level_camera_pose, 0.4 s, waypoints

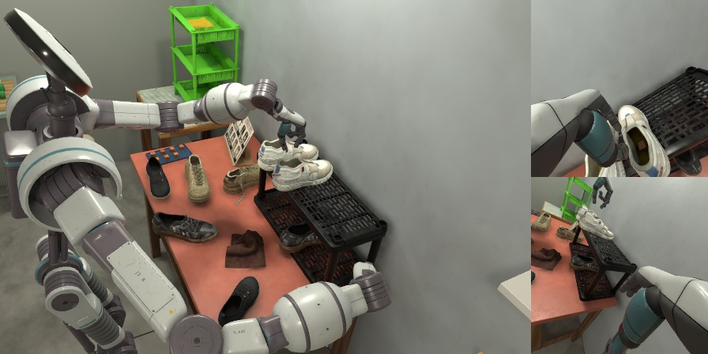R 348 1097 886, 5 98 17, 30 -18 94, 119, tips 21 -12 152, 30 128 154, 6 128 155. L 159 952 1459, 0 100 -1, -89 0 -46, 15, tips 21 -34 153, 23 -84 154, 9 -54 91. Base. Camera 1399, 4 61 79, 100 -7 0
R587774471505598517530482594119t500500500i500500500m500500500 L540738615500600499411500454015t500500500i500500500m500500500 B500500500

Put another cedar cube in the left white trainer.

R587774472505598517530482594119 L514726639500600499411500454020t500505500i499498500
